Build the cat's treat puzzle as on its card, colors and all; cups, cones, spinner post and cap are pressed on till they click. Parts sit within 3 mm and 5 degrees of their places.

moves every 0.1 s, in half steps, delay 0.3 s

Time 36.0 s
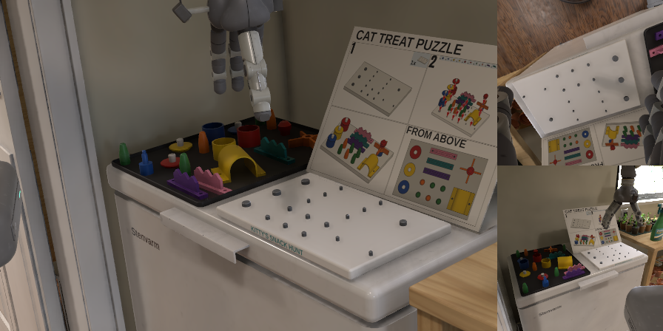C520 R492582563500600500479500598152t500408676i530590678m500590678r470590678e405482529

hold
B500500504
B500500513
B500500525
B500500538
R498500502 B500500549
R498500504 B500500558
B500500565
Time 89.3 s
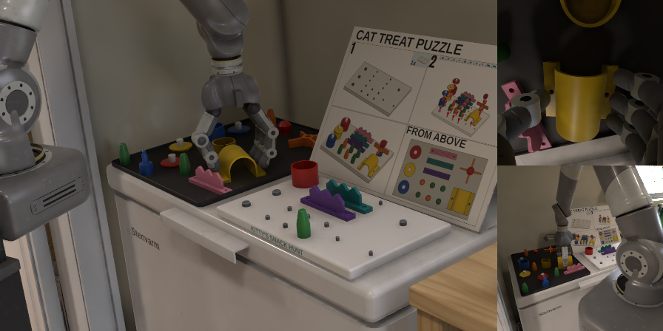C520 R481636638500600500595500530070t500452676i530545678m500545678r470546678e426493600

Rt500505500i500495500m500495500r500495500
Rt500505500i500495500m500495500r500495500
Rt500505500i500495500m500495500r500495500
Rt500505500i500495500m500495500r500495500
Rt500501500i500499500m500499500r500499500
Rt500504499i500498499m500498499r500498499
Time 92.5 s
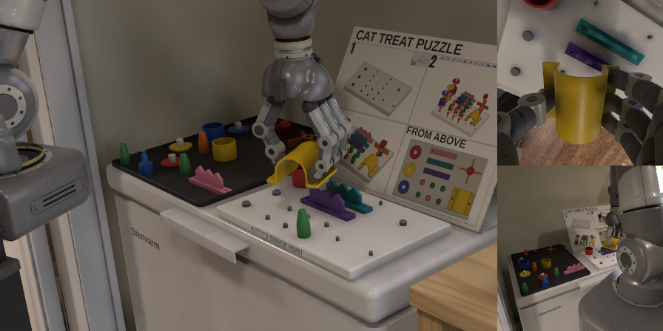C520 R512615569500600501586501449054t500460676i530538678m500538678r470538678e433488578

R541520410500530498500
R533538427498526500500
R522552448498520500500
R511550475498512498500
R503536492
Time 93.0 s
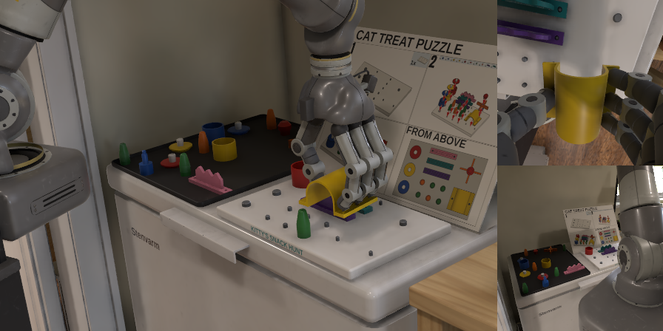C520 R524618543499600501567501426054t500460676i530538678m500538678r470538678e447496574

R500518500
R500506502
hold
hold
hold
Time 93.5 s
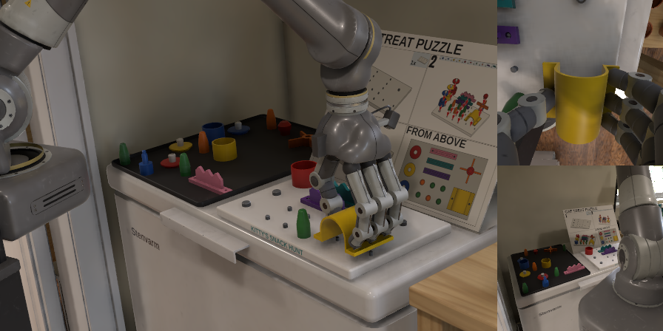C520 R527628536500600500559500419054t500460676i530538678m500538678r470538678e456502573

hold
R500502500
R500504502
R500506502
R500508502
R498508500
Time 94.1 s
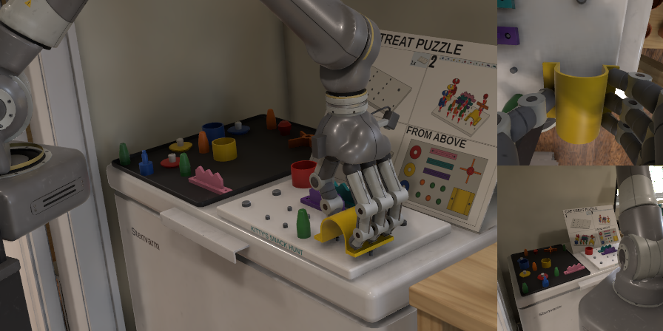C520 R527629536500600500559500419054t500460676i530538678m500538678r470538678e456502573

R498508500
R500506500
R500506500500498500500
R500506500
R500504500
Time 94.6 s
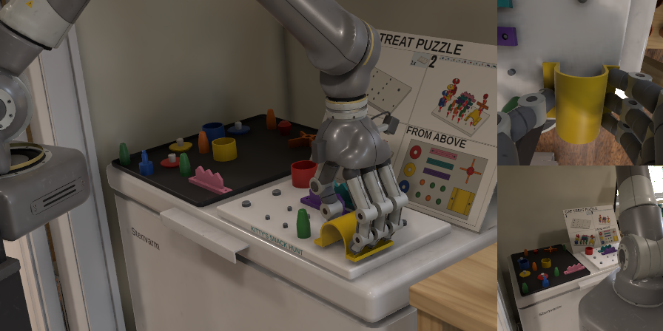C520 R527631536500600500559500419054t500460676i530538678m500538678r470538678e457503573

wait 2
Rt500504500
Rt500501500i500499500m500499500r500499500
Rt500499500i500501500m500501500r500501500
Rt500498500i500502500m500502500r500502500
Rt500497500i500504500m500504500r500504500
Rt500496500i500505500m500505500r500505500
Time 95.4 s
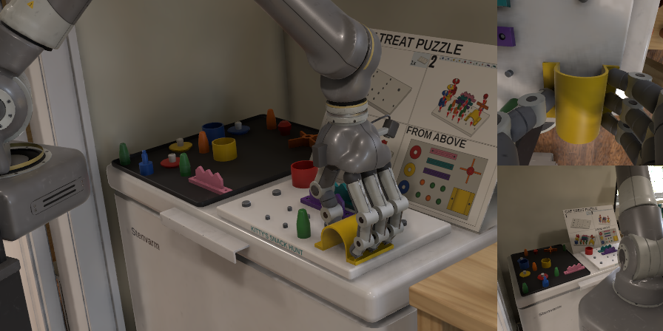C520 R527632536500600500560500420056t500459676i530538678m500538678r470538678e457504573

hold
hold
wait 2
R500482500
R498460504t500504500i500496500m500496500r500496500
R486436515500494500500t500512500i500488500m500488500r500488500
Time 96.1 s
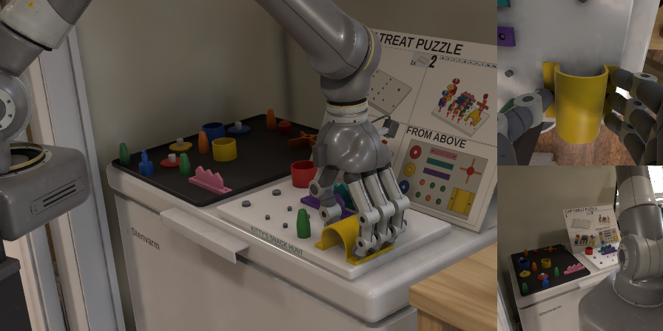C520 R527632536500600500560500420065t500455676i530543678m500543678r470543678e457504573

R474428529502488500500t500512500i500488500m500488500r500488500
R456438551500482500500t500512500i500488500m500488500r500488500
R442460570500478502500t500512500i500488500m500487500r500487500
R434480583500476502500t500502500i500499500m500498500r500498500
R432494585500474502500t500505499i500497499m500497499r500497499
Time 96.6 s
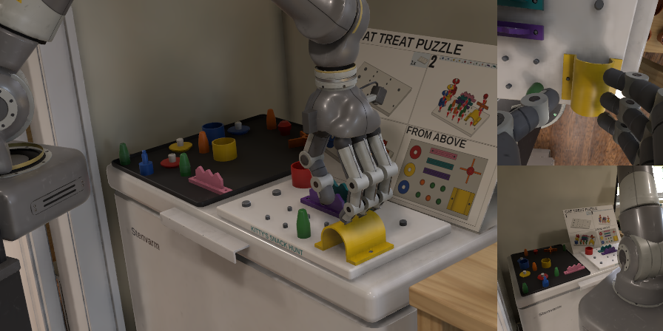C520 R525620540500600500563500423048t500463676i530534678m500534678r470534678e449497573

R430500584500474502500t500505500i500495500m500496500r500496500
R430500584500476502500t500504499i500497499m500496499r500496499
R430500584502476502500t500502500i500498500m500498500r500498500
R430500584502476502500t500501500m500499500r500499500
R430500584500476502500t500504499i500498500m500498500r500498500
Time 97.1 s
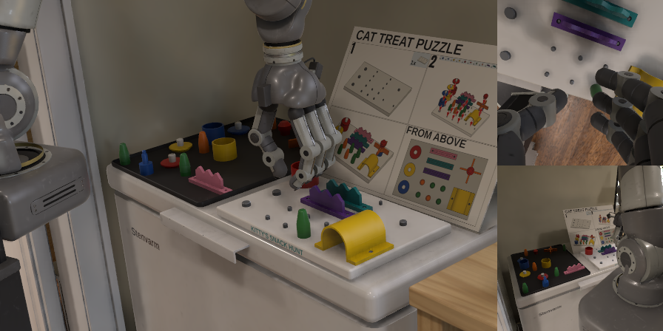C520 R505614563501600500581499441027t500474676i530524678m500524678r470524678e429486575

R430500584500476502500t500501500i500501500m500500501r500500501
R430500582500476500500t500503500i500499500m500498500r500498500
R430500582502474500500t500499501i500500501m500499500r500499500
R430500584502474502500t500503499i500498500m500498499r500498499
R430500584500476502500t500499500m500501500r500501500
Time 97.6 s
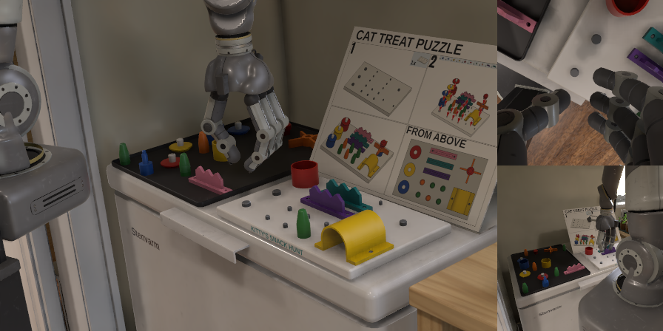C520 R486614587500600500592500461022t500476675i530523678m500522678r470522678e413481573

R432498585500476502500i500499500m500501500r500501500
R430498582502476502500t500499501m500501500
R430500582502476500500
R432500583502476500500
R432500585502476502500
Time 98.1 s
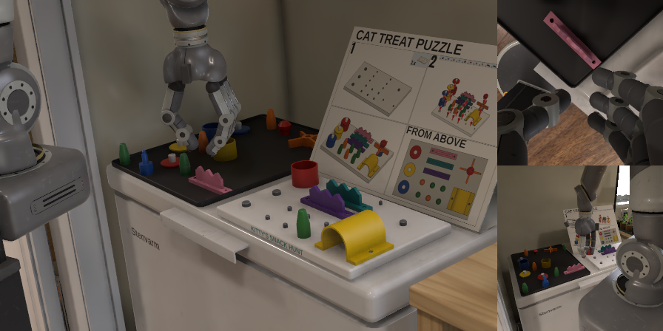C520 R466614610500600499599500484021t500477675i530522678m500522678r470522678e405479571

R432500585502476502500
R430502584502476502500
R430504580502476502500
R439514573502478500500
R451526561502480500500
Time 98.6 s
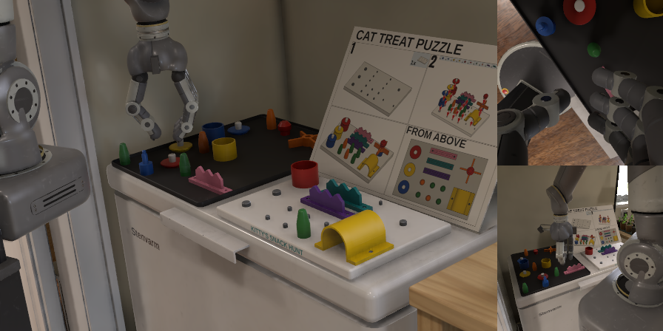C520 R447614633500600500600500507022t500476676i530522678m500522678r470522678e402479574

R469532539502488500500
R486530516
R498518504
R500506500
hold
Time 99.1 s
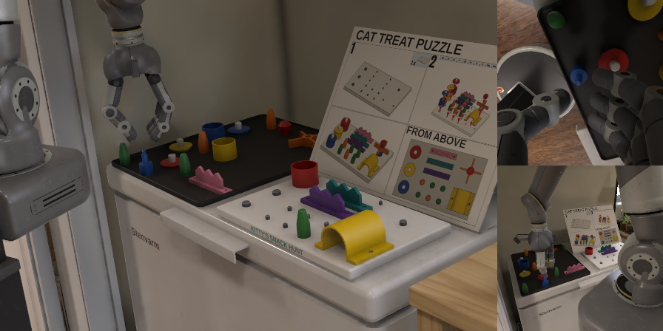C520 R434620649501600500597499524022t500476676i530522678m500522678r470522678e402482585

hold
R500512500
R500526502
R500536502
R498540502
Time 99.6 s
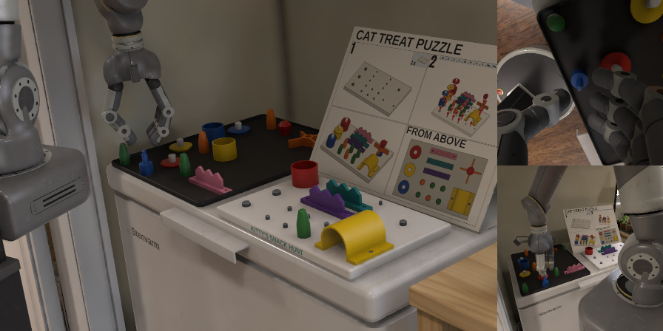C520 R434622649500600501597499524022t500476676i530522678m500522678r470522678e403482587

R500536500500500500500
R500524500
R500512500
hold
hold
